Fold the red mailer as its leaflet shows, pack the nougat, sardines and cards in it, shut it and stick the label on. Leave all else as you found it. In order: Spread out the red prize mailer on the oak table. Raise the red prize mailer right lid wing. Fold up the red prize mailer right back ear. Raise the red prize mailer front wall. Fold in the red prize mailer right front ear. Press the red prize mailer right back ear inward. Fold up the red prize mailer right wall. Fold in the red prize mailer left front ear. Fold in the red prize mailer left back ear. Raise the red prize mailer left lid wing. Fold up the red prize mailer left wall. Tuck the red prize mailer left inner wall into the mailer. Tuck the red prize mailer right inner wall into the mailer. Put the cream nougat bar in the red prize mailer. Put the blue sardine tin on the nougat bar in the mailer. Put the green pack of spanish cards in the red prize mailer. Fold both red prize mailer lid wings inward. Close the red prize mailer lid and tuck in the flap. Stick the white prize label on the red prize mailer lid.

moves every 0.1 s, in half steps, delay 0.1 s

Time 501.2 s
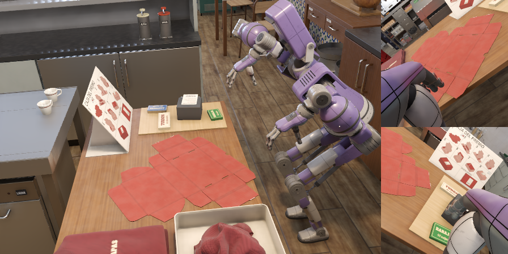C531 R550684648500600500400500494096t515488623i521606624m504606625r487607622e560643724 L578698544500600500600500506096t515512623i521394624m504394625r487393622e656700546

hold
R500496500 L500496500
R500488500e498496498 L500488500e494496499
R502478500e496490497 L500478500e492490498
R502468500e498480498 L500468500e492480498
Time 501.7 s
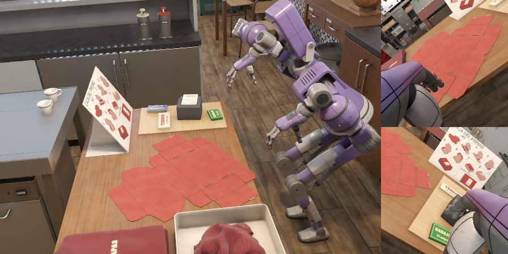C531 R550681648500600500400500494096t515488623i521606624m504606625r487607622e560642723 L578696544500600500600500506096t515512623i521394624m504394625r487393622e654699545

R500460500e502472498 L502460500e492470498
R500450500e504466499 L502450500e489464496
R500448500500500502500e504464499 L500450500500500500500e489462496
R500450500e504462499 L498450500e493460497
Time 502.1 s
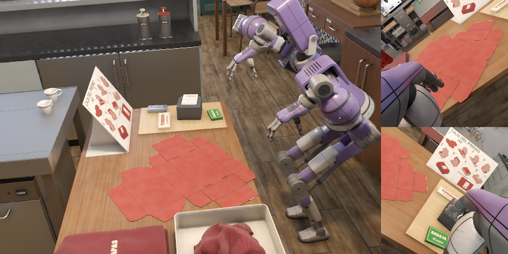C531 R551671648499600500400499494096t515488623i521606624m504606625r487607622e560635723 L578686544500600500600500506096t515512623i521394624m504394625r487393622e652692545

R500454500e506460499 L500452500e494460499
R500456500e506460499 L500454500e496460499
R500456500e506460499 L500456500e498460500
R500456500e506460499 L500456500e498460500
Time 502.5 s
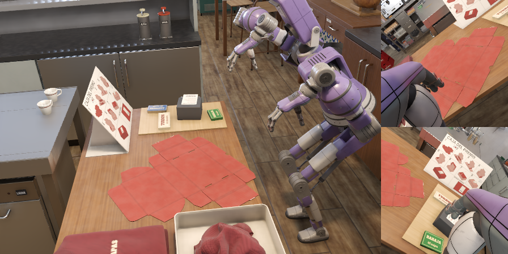C531 R551661648499600500400499494096t515488623i521606624m504606625r487607622e562627723 L578676544500600500600500506096t515512623i521394624m504394625r487393622e651683544

R500454500e506460499 L500454500500500502500e496460499
R500456500e506460499 L500456500e498462500
R500456500e506460499 L500458500e496460499
R500458500e506460501 L500458500e498460500
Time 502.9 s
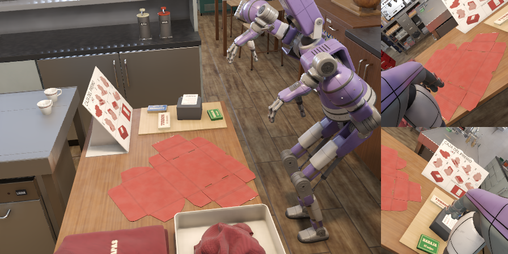C531 R551652648499600500400499494096t515488623i521606624m504606625r487607622e563618723 L578666544499600500600501506096t515512623i521394624m504394625r487393622e650674544

R500458500e506458501 L500456500e498458500
R502454500e508456502 L500454500e498456500
R502454500e510454502 L500454500e498456500
R500454500e510456502 L500454500e500456500
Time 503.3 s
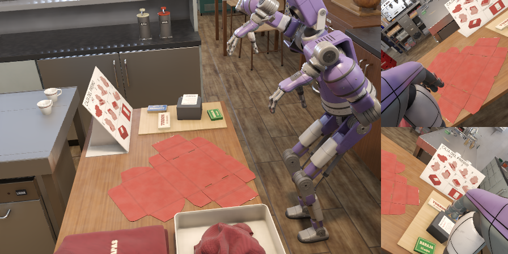C531 R551642648499600500400499494096t515488623i521606624m504606625r487607622e565609723 L578657544499600500600501506096t515512623i521394624m504394625r487393622e650665544

R500456500e510456502 L500454500e500456500
R500454500e512454502 L500456500e502456500
R500460500e512458502 L500462500e504460501
R500462500e512460502 L500462500e502460500
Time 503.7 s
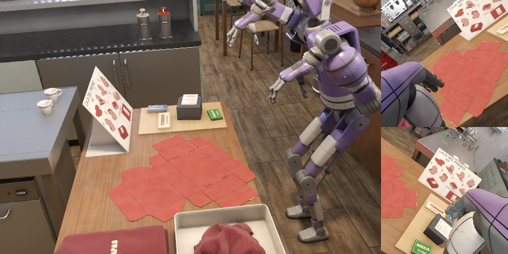C531 R551633648499600500400499494096t515488623i521606624m504606625r487607622e567600724 L578648544499600500600501506096t515512623i521394624m504394625r487393622e650656544

R498468500e512464502 L500466500e502464502
R498476500e511466504 L498474500e505468505
R498490500500500498500e507480503 L498488500500500498500e503480505
R498498500e502494500 L498498500
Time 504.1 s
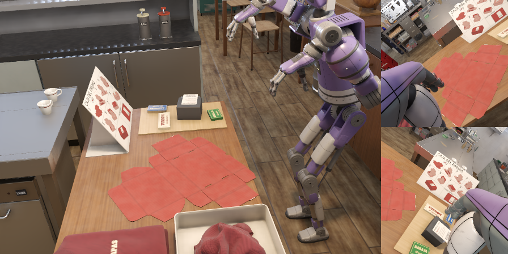C531 R551628648499600500400499493096t515488623i521606624m504606625r487607622e569593724 L578642544499600500600501506096t515512623i521394624m504394625r487393622e651649545

R498506502
hold
hold
hold
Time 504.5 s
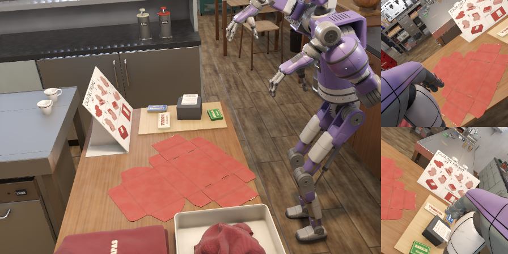C531 R550629648500600500400500494096t515488623i521606624m504606625r487607622e569594724 L578643544500600500600500506096t515512623i521394624m504394625r487393622e650650545

hold
B502503502
B505508505
B508513508
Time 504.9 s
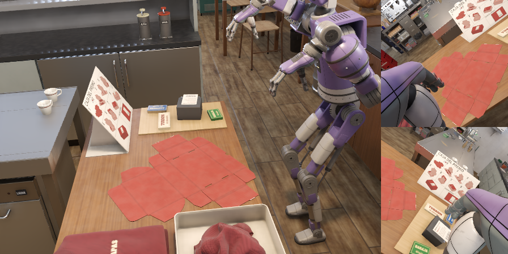C531 R550628647500600500400500493096t515488623i521606624m504606625r487607622e568594722 L578642543500600500600500507096t515512623i521394624m504394625r487393622e650649543

R497500493 B511518511
B514523514
B516527517
B518530519
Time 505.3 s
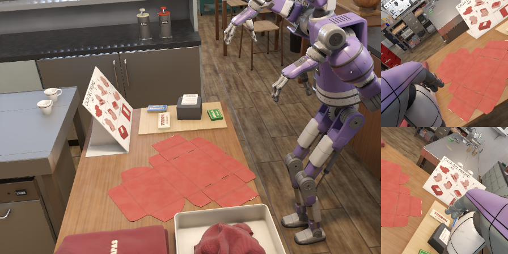C531 R546629633500600500401500489096t515488623i521606624m504606625r487607622e561594710 L578643530500600500599500511096t515512623i521394624m504394625r487393622e650649534

B520534522
B521536523
B522538524
B523538524
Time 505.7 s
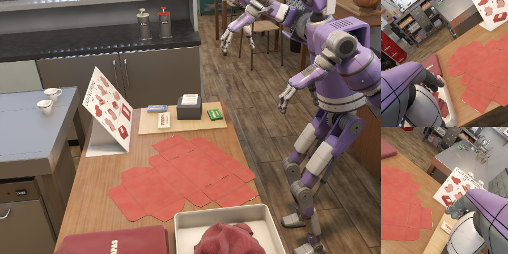C531 R541629610500600500402500482096t515488623i521606624m504606625r487607622e551594688 L579643510500600500598500517096t515512623i521394624m504394625r487393622e652649518

B523539524
B522537524
B522537523
B521535522
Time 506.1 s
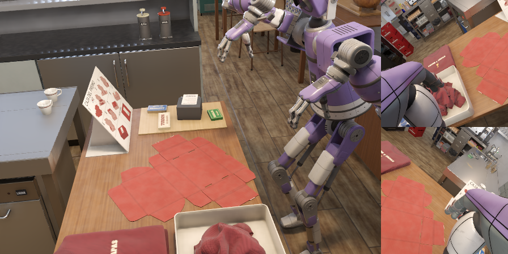C531 R537629586500600500403500476096t515488623i521606624m504606625r487607622e541594664 L583643488500600500597500524096t515512623i521394624m504394625r487393622e654649502

B519532520
B517528518
B515525516
B512520513
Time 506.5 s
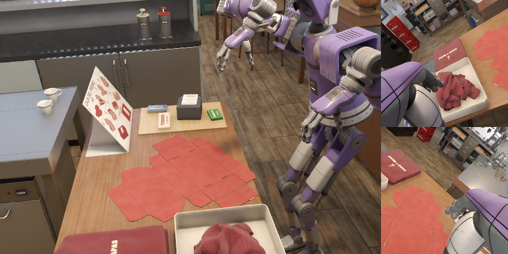C531 R535629566500600500405500470096t515488623i521606624m504606625r487607622e535593645 L586643472500600500596500529096t515512623i521394624m504394625r487393622e657649489

B509515510
B506510507
B503505503
hold
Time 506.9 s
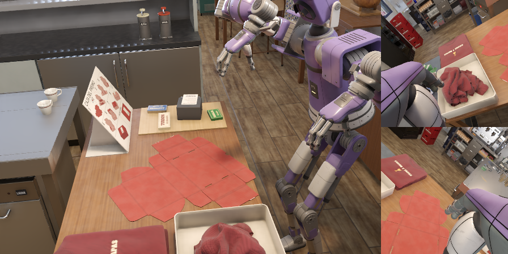C531 R535629559500600500405500468096t515488623i521606624m504606625r487607622e533593637 L588643465500600500595500532096t515512623i521394624m504394625r487393622e658649485

hold
hold
hold
hold
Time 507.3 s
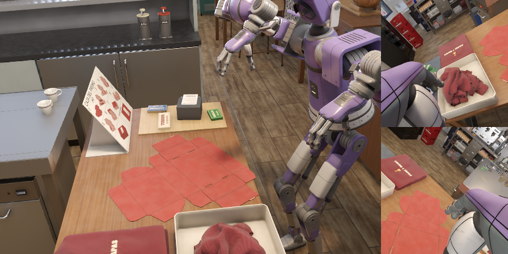C531 R535628559500600500405500468096t515488623i521606624m504606625r487607622e533593638 L588643466500600500595500531096t515512623i521394624m504394625r487393622e658649485

E497502
E486511
E473520
E469522
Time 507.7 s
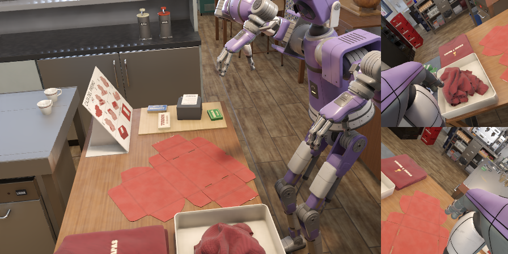C531 R535628559500600500405500468096t515488623i521606624m504606625r487607622e533593637 L588643466500600500595500531096t515512623i521394624m504394625r487393622e658649485

hold
hold
hold
hold
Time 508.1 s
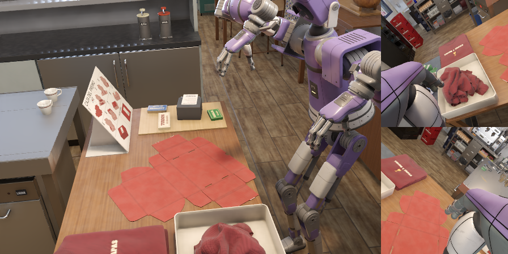C531 R535628559500600500405500468096t515488623i521606624m504606625r487607622e533593637 L588643465500600500595500531096t515512623i521394624m504394625r487393622e658649485

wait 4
R503502499497500497500
R506506496495502490500
R507510492491504482500
R511510487486506474500
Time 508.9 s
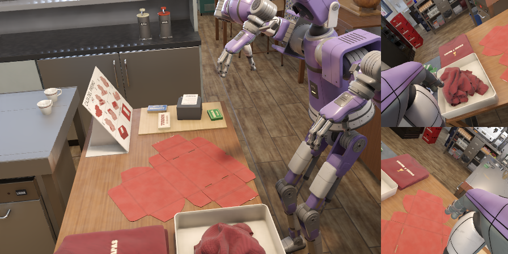C531 R536630558507600496405505469096t515488623i521606624m504606625r487607622e532595638 L588643465500600500595500531096t515512623i521394624m504394625r487393622e658649485

R516512484482508466500
R521512482479510457500
R522510478475512449500
R521504475472516440500
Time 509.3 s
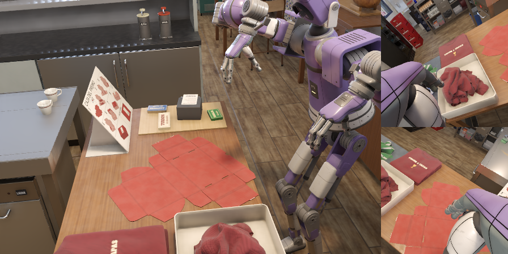C531 R541632553534592480408529474096t515488623i521606624m504606625r487607622e529603640 L588643465500600500595500531096t515512623i521394624m504394625r487393622e658649485

R522496474469522430500
R515486475466526425500
R506476477467530417500
R491466482468534409500
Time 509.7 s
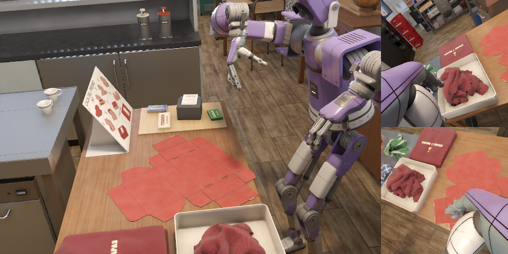C531 R546628547569555453430568477096t515488623i521606624m504606625r487607622e526618644 L588643465500600500595500531096t515512623i521394624m504394625r487393622e658649485

R472456488466538400500
R446450498467540394500
R418448512467542385500
R387454529469546380500
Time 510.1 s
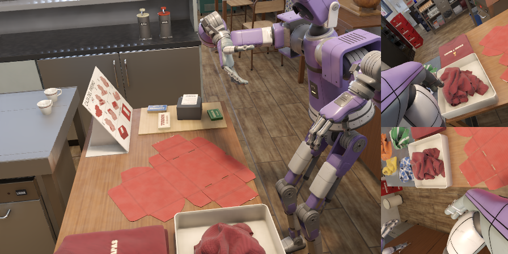C531 R535615545566484427489595469096t515488623i521606624m504606625r487607622e526636651 L588643465500600500595500531096t515512623i521394624m504394625r487393622e658649485

R356468550469546373500
R326490576467546366500
R307520601465546366500
R290554633463546361500
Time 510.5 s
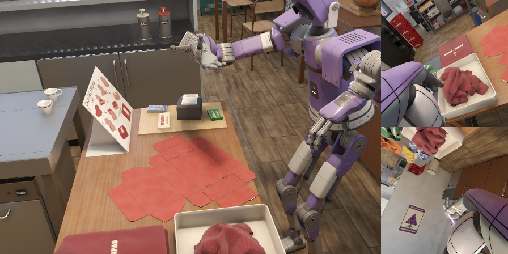C531 R498610560495434425554561442096t515488623i521606624m504606625r487607622e532656662 L588643465500600500595500531096t515512623i521394624m504394625r487393622e658649485

R292590664459544361500
R305622689452544361500
R337618675444540367500
R378588628438532378500e536530531
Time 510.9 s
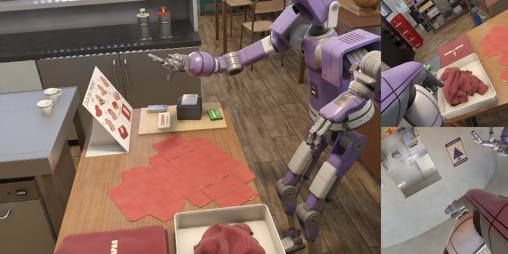C531 R454633598417462459552475418096t515488623i521606624m504606625r487607622e544670674 L587643466500600500595500531096t515512623i521394624m504394625r487393622e658650485

R421558564441522393500e514510515
R448560522447514400500e505504504
R470576502453510402500
R491590490456506399500
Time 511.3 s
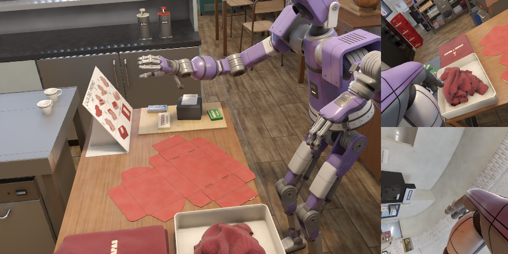C531 R441650607405521475500423436096t515488623i521606624m504606625r487607622e546671676 L588643465500600500595500531096t515512623i521394624m504394625r487393622e658649485

R513600479460502400500e502502501
R536604468465498399500e503504499
R558604459472494402500e501504498
R573596459481492407500e499500497
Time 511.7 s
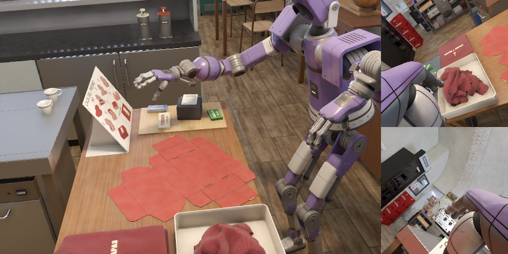C531 R449674601441572462443430456096t515488623i521606624m504606625r487607622e547672676 L588643465500600500595500531096t515512623i521394624m504394625r487393622e658649485

R567576466493494422500e494500487
R532550479510498444500e484500465
R487526495527504469500e473500438
R461508508539508486500e468494419
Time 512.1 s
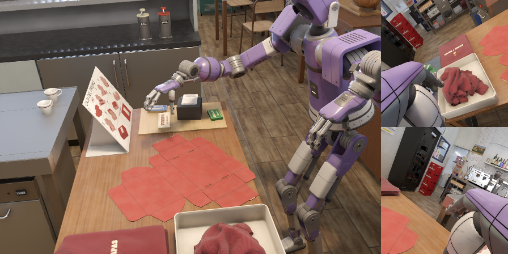C531 R457686597476591466420462453096t515488623i521606624m504606625r487607622e544672669 L588643466500600500595500531096t515512623i521394624m504394625r487393622e658649485

R463506511542508489500e471490416
R477506507538504488500e475488418
R490510503533502484500e479486425
R501508498529500482500e483484431
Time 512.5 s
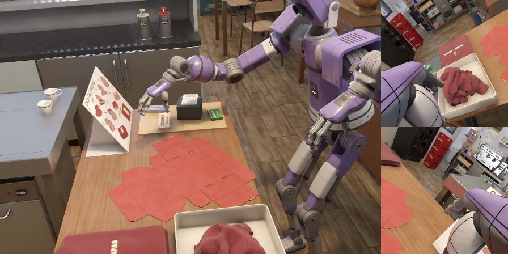C531 R452688599485599492416483448096t515488623i521606624m504606625r487607622e538670653 L588643465500600500595500531096t515512623i521394624m504394625r487393622e658649485

R508508494525498481500e487482439
R513508492521496482500e490484448
R515504493518494485500e491484457
R515504493515496486500e495488466
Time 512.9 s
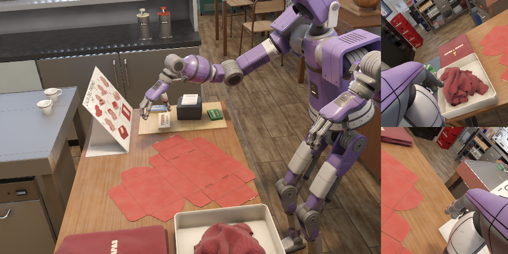C531 R455690598498600507417502445096t515488623i521606624m504606625r487607622e536666642 L588643465500600500595500531096t515512623i521394624m504394625r487393622e658649485

R513502494512496489500e496490473
R510502495507498492500e498494482
Re499496491
hold
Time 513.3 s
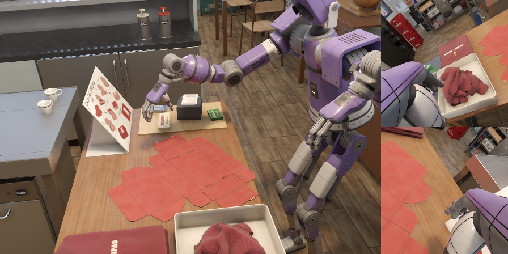C531 R457690598504599513418510444096t515488623i521606624m504606625r487607622e536665638 L588643465500600500595500531096t515512623i521394624m504394625r487393622e658649485

hold
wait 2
L501504498
L498516493503496499500
L494536485507488498500e492524506
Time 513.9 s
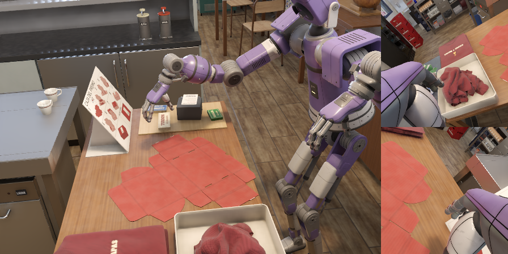C531 R457690598504599513418510444096t515488623i521606624m504606625r487607622e536665638 L587644465500600500595500532096t515512623i521394624m504394625r487393622e658650485

L489558482510482497500e483542511
L484578480513478494500e474556514
L474594483513478492500e466564520
L460612493514476490500e453574526
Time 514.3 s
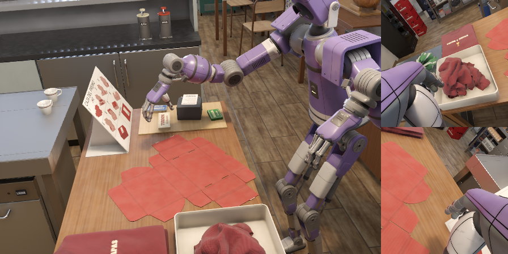C531 R457690598504599513418511444096t515488623i521606624m504606625r487607622e536665638 L584659461504599510589492545096t515512623i521394624m504394625r487393622e653661488

L442618508514478490500e440576533
R500502500 L423620527513480487500e424578537
L407610544509484486500e410572541
L391596564505490487500e401562549
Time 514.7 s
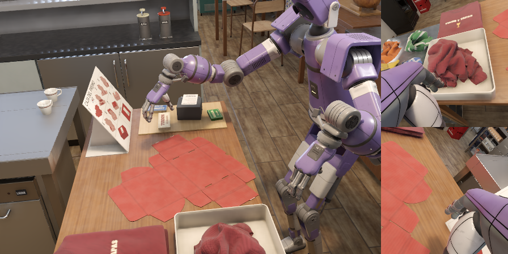C531 R457690598504599513418510444096t515488623i521606624m504606625r487607622e536665638 L569684466510597520580480557096t515512623i521394624m504394625r487393622e637676495

L379578583499496489500e393550554
L375552595492500491500e392536556
L374532603487502494500e391526560
L380506605484504499500e396514558
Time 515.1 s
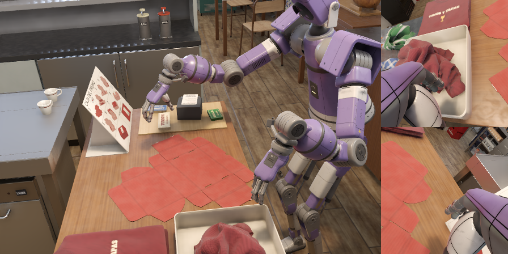C531 R457690598504599513418510444096t515488623i521606624m504606625r487607622e536665638 L544696485517597517577476559096t515512623i521394624m504394625r487393622e614684507

L392490601482504502500e407504555
L410480592482506504500e422496549
L427472577483506507500e437492542
L446474560485504506500
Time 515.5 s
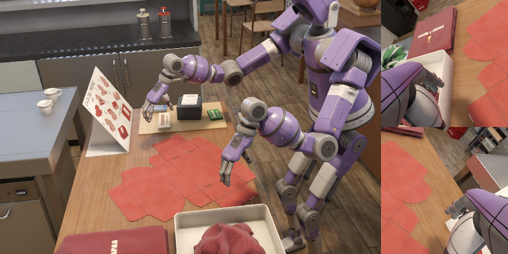C531 R457690598504599513418510444096t515488623i521606624m504606625r487607622e536665638 L524692504516599503580485558096t515512623i521394624m504394625r487393622e597684517

L466482539490502505500
L483490519
hold
hold
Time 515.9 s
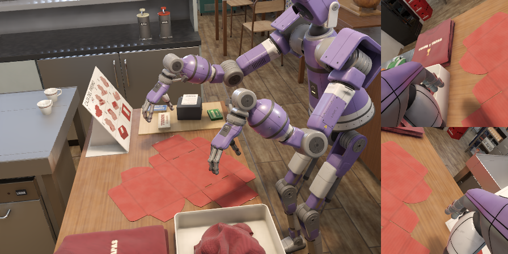C531 R457690598504599513418510444096t515488623i521606624m504606625r487607622e536665638 L519690509514599499581490558096t515512623i521394624m504394625r487393622e593683520

hold
R500548500e507514517 L502548501
R501596503e516530520 L502596501
R503622503e521538512 L502622501
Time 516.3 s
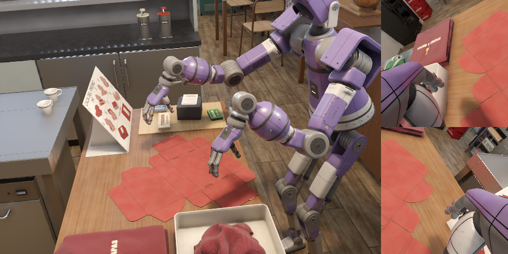C531 R457700598504599513418511444096t515488623i521606624m504606625r487607622e537668640 L520700509514599499581489558096t515512623i521394624m504394625r487393622e597687521

R500614500 L500614500
R502618501 L502616501
R501608503 L502608501
R501580503 L502580501
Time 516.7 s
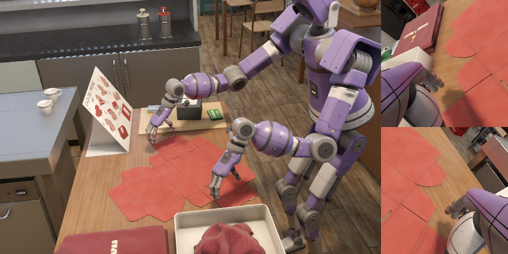C531 R457723598504599513418511444096t515488623i521606624m504606625r487607622e541673639 L520723509514599499581489558096t515512623i521394624m504394625r487393622e605693525

R500548500 L499548502
R500528500 L500528500
R500524500 L500524500
R500514500 L500514500
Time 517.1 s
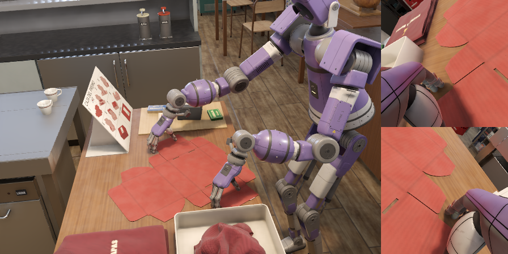C531 R457731598503599513418510444096t515488623i521606624m504606625r487607622e541673637 L519731509513599499581490558096t515512623i521394624m504395625r487393622e607694526

R502510501
hold
hold
R507506498 L502506507m501499501
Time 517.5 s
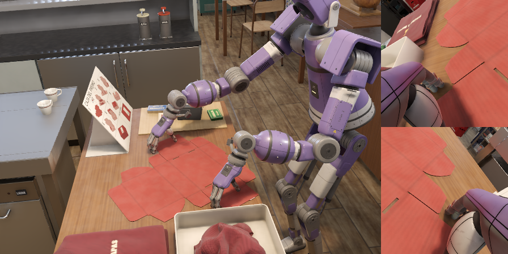C531 R457731598502599512418509444096t515488623i521606624m504606625r487607622e542674638 L519731509512599498581492558096t515512623i521394624m504395625r487393622e607694527

R514504496m501502501 L502504513m501498501
R519502494503498497500 L502502520
R518502496 L502502520503502497500
R513502498m502498501 L500502513m502502501
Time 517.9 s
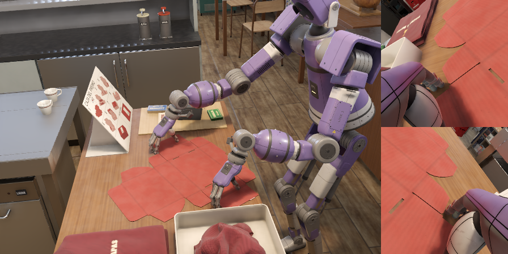C531 R460731597502599513418509443096t515488623i521606624m503609625r487607622e544677639 L520731512512599498581491558096t515512623i521394624m503390625r487393622e608695528

Rm502497501 Lm502504501
Rm501496501
Rm501495501 Lm502505501
hold
Rm501494501 B498503497
Lm501505500 B496509492
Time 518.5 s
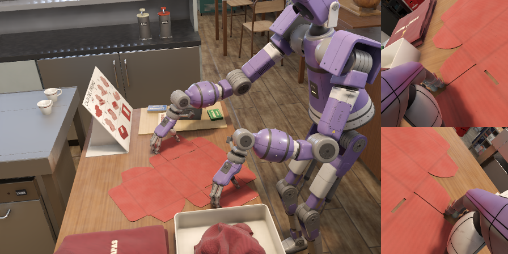C531 R461731597502599513418509443096t515488623i521606624m504609625r487607622e545677639 L519731513513599498581491558096t515512623i521394624m504392625r487393622e608695528

Rm500494500 B493516486
B490523481
Rm500495501 B488528477
B487532474
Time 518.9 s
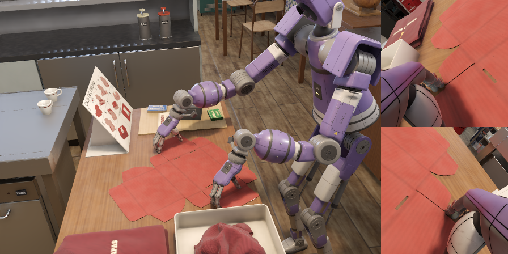C531 R466731599503599513416509447096t515488623i521606624m504605625r487607622e553677636 L521731512513599498584491554096t515512623i521394624m506395625r487393622e610695522

Lm499502501 B486535471
Rm500498501 B485536470
B485535471
Rm500499500 Lm498501501 B486534472
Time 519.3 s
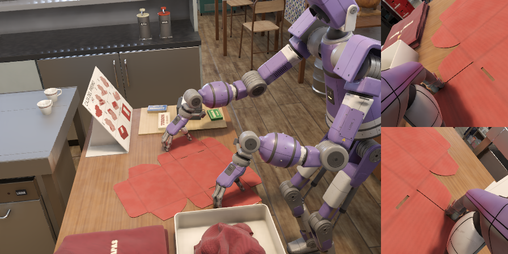C531 R476731600504599513412509454096t515488623i521607624m504605626r487607622e566677630 L524731509512599497588491546096t515512623i521394624m505395625r487393622e613695512

Ri500499500 Lm498500501 B487532473
Ri500498501 B488527477
B490522481
Ri501499501m500499501 B493516486
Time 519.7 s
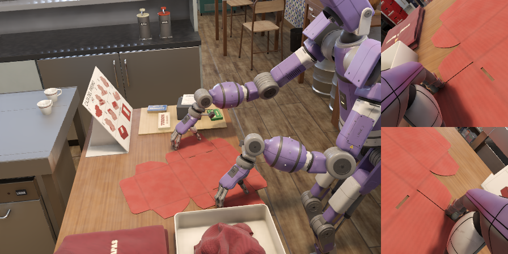C531 R486731601505599512408510461096t515488623i521606624m504605625r487607622e577677625 L526731507512599496591491540096t515512623i521394624m504394626r487393622e615695503

Lm499501500 B497509492
hold
Rm501499500 Lm499500500
hold
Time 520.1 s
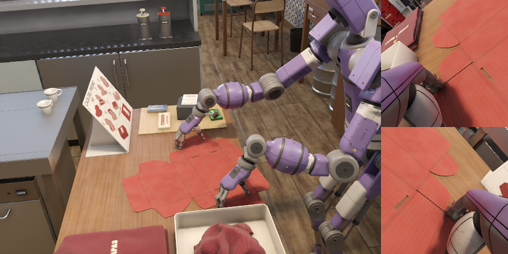C531 R488731601505599512408510463096t515488623i521604625m504605626r487607622e578677624 L526731506512599496592491538096t515512623i521394624m504395625r487393622e615695501

hold
Ri500502499 Lm500499500
Rm499500500 Lm500499500
Ri500503499m499501500
hold
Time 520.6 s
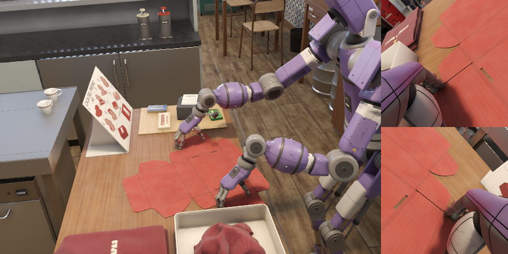C531 R488731601505599512408510463096t515488623i521603625m505605625r487607622e578677624 L526731506512599496592491538096t515512623i521394624m503395625r487393622e615695502

Ri500504499 Lm501498500
hold
R500502500500500500500i499500500 L498500500500500500500
R516502502500506500500i500501500 L496502496500504498500
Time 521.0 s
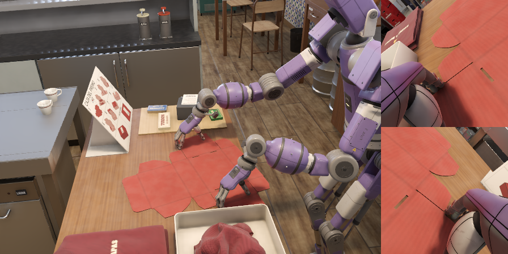C531 R488731601505599512408509463096t515488623i521606624m504606625r487607622e579678624 L526731506512599496592491538096t515512623i521394624m504394625r487393622e615695502

R537502508500514498500i500501500m499501500 L495504491500508498500
R561504516500518496500e549544535 L503504494500514498500
R578504522500520496500i500499500 L510504501500520498500
R588504527500522498500m500499501 L514504505500522498500
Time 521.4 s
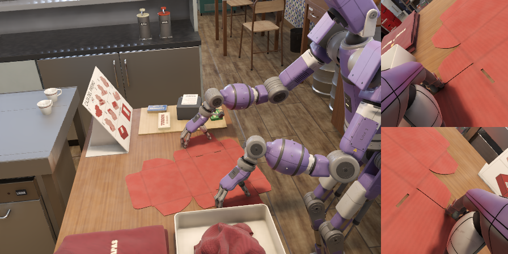C531 R499731604507599511404510474096t515488623i521607624m503608625r487607622e588686630 L526731505512599494595491529096t515512623i521394624m503392625r487393622e616695499

R592504528500524498500m501498501 L513504509502522498500
R592502528500524498500i501499501m501497501 L513502511502524498500
R590502524500522496500m501496501 L514502516500524496500m501502501
R580502521500518496500 L515502514500520498500m501503501
